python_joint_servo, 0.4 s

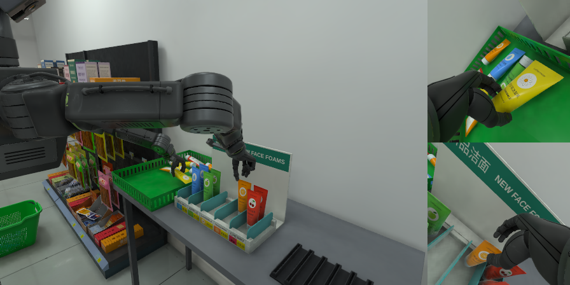R joints 98 53 -121 94 57 -38 61, 607 -279 189, 3 2 -100, 100 3 3, 30, tips 12 18 104, 20 61 106, 5 61 106, -8 34 55, -18 33 50. L joints 63 23 -88 71 30 -61 67, 628 123 62, -1 14 -99, -100 -5 0, 33, tips 13 -16 105, 20 -62 105, 5 -60 105, -9 -35 47, -18 -35 43. Torso joints 828. Base. Camera -7 -740 535, 69 67 -28, 70 -71 1
right.servo_j([1.717, 0.925, -2.109, 1.639, 0.996, -0.667, 1.065])
right.gripper.move(0.030)
right.move_thumb(0.012, 0.018, 0.104)
right.move_index(0.020, 0.061, 0.106)
right.move_middle(0.005, 0.061, 0.106)
right.move_ring(-0.008, 0.034, 0.055)
right.move_little(-0.018, 0.033, 0.050)
left.servo_j([1.093, 0.400, -1.540, 1.233, 0.519, -1.068, 1.161])
left.gripper.move(0.033)
left.move_thumb(0.013, -0.016, 0.105)
left.move_index(0.020, -0.062, 0.105)
left.move_middle(0.005, -0.060, 0.105)
left.move_ring(-0.009, -0.035, 0.047)
left.move_little(-0.018, -0.035, 0.043)
torso.move(0.828)
base.move(0.000, 0.000, 0.000)

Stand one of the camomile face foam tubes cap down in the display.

right.servo_j([1.741, 0.812, -2.006, 1.722, 1.119, -0.939, 1.363])
right.gripper.move(0.032)
right.move_thumb(0.012, 0.017, 0.104)
right.move_index(0.020, 0.062, 0.106)
right.move_middle(0.005, 0.062, 0.106)
right.move_little(-0.017, 0.033, 0.050)
left.servo_j([1.115, 0.545, -1.454, 1.541, 0.497, -1.165, 1.319])
left.gripper.move(0.018)
left.move_thumb(0.015, -0.037, 0.099)
left.move_index(0.019, -0.051, 0.103)
left.move_middle(0.005, -0.051, 0.102)
left.move_ring(-0.009, -0.036, 0.047)
